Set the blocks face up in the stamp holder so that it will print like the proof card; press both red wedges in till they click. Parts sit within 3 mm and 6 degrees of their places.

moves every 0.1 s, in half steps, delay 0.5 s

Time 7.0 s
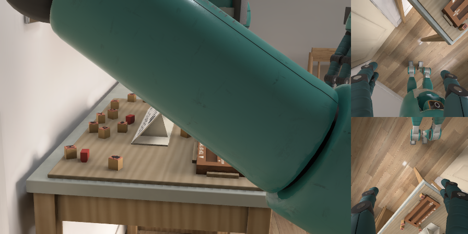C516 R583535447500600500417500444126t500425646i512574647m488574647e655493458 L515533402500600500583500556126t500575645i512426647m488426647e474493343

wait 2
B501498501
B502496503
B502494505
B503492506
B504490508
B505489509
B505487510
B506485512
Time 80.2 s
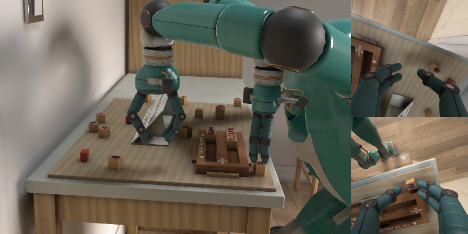C516 R546577469500600500468500405031t500475646i512523647m488523647e530507541 L493570472500600500402500479031t500525646i512476647m488477646e543514417

R491514492501492499500
R493520493
R497520497
R500516500
R500520503500500500500t500505500i500496500m500497501
Rt500506500i500495500
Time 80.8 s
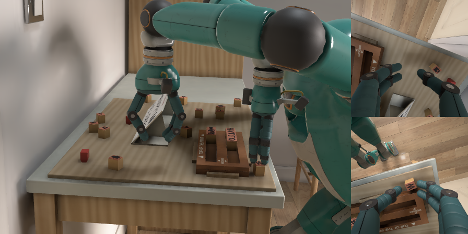C516 R546578469500600500470500405031t500475646i512523647m488523647e530508541 L493570472500600500402500479031t500525646i512476647m488477646e543514417

R500518506t500506500i500495500
Rt500504500i500495500
R502518507
R500518508
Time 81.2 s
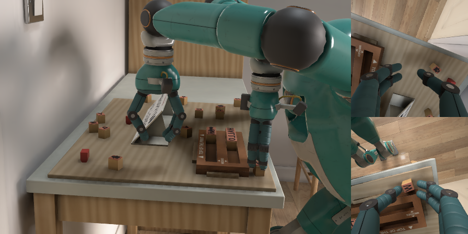C516 R545580468499600499471499404028t500476646i512522647m488521645e530510540 L493570472500600500402500479031t500525646i512476647m488477646e543514417

Rt500503499m500502501
Rt500504498i500498499m500500501
Ri500497499
R502512507t500503499
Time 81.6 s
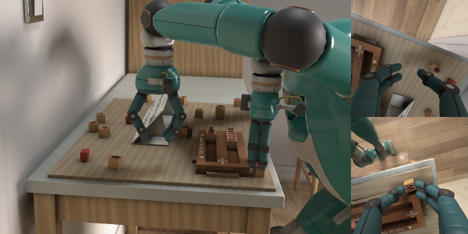C516 R545580467499600498472498404019t500482646i512517647m488520645e530510540 L493570472500600500402500479031t500525646i512476647m488477646e543514417

R500502508
R497486509504494496500
R495472509503484494500
R488466519500462492500
R481470532495440487500m500499500e470502540
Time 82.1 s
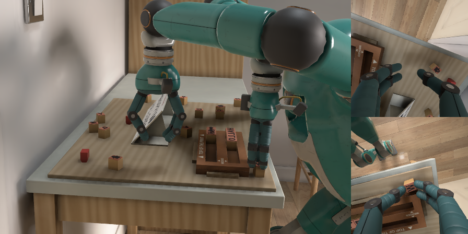C516 R545581468499600498472498404018t500484645i512517647m488522644e529510541 L493570472500600500402500479031t500525646i512476647m488477646e543514417

R474480539491422483500t500497501i500501501m500497501
R482490527494444489500m500497501
R493498510498478496500m500496500
hold
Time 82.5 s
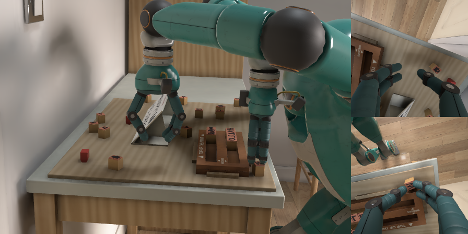C516 R545576470502600500480500402014t500486644i512514646m488521646e527510543 L493570472500600500402500479031t500525646i512476647m488477646e543514417

hold
hold
R503500497500498500500t500498500i500502499m500501500 L496500493500498500500
R507502493500496503500t500492500i500508499m500507500 L494498483500494500500
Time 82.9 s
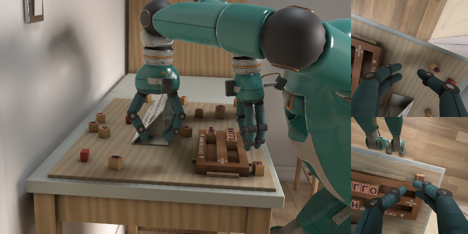C516 R541573476511599498521496402016t500484645i512515647m488519647e522512550 L493570472500600500402500479031t500525646i512476647m488477646e543514417

R515506484500490508500i500508500 L488498466500488500500
R522510477500484511500 L483500457500484500500
R525514471500482511500 L486502462500486500500
R522518474500484511500 L491502475500490500500
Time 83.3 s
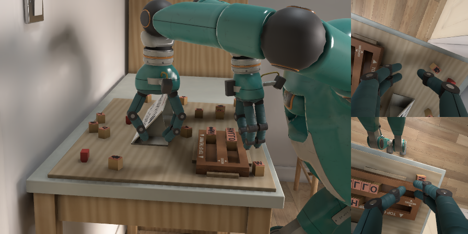C516 R541573476511599498523496403015t500484645i512515647m488517646e522512550 L493570472500600500402500479031t500525646i512476647m488477646e543514417

R517516483500488508500
R508512491
R503512497
R500516500500500500500
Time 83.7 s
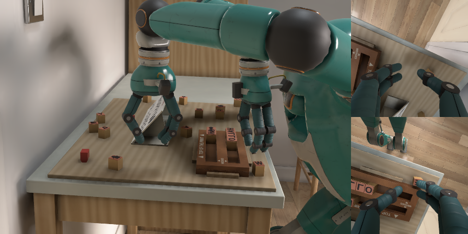C516 R544574472505600499532498405030t500476645i512523647m488523646e526512544 L490570465500600501405500470031t500525646i512476647m488477646e546514414

R500518500
R500518500
R500516500
R500514500t500504500i500496500m500496500
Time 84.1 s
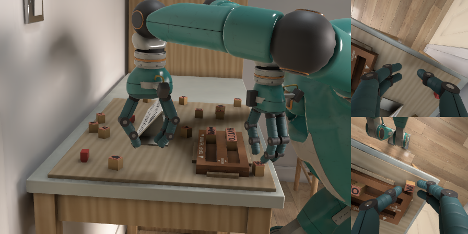C516 R547578469500600500539500408030t500476645i512523647m488523646e528513541 L490570463500600501406500467031t500525646i512476647m488477646e546514414

Ri500495500
R500504500t500504500i500495500m500496500
Rt500504500i500495500m500496500
Rt500501500i500499500m500500501
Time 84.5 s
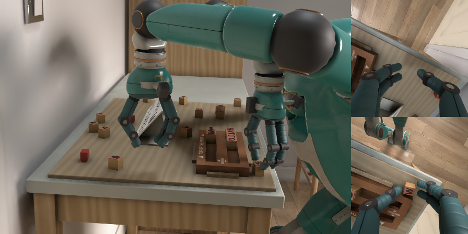C516 R547581469500600500539500408030t500476645i512523647m488523646e528515540 L490570463500600500405500467031t500525646i512476647m488477646e546514414

Rt500503499i500497499m500498499
hold
Rt500503499m500497499
hold
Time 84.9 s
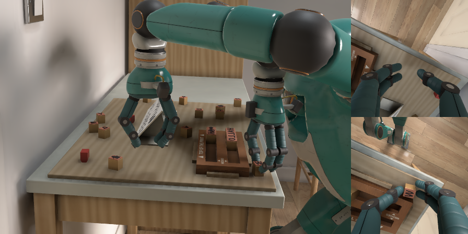C516 R547583469500600500539500408023t500480645i512519647m488520646e528516540 L490570463500600500405500467031t500525646i512476647m488477646e546514414

R500494500
R500486500500498500500
R497472503500494500500e503478506
R494462506500486497500
